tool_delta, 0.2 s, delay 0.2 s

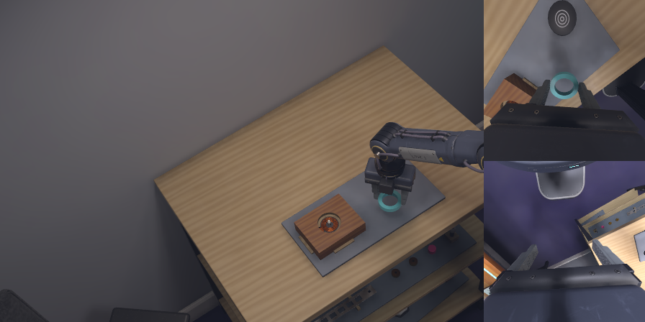R 596 1311 913, 0 100 0, -99 0 -10, 110. L 104 1487 946, 0 100 0, 94 0 -35, 57. Camera 1563, -14 80 59, 98 18 0

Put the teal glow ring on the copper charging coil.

R500500500 L435404490500500482492
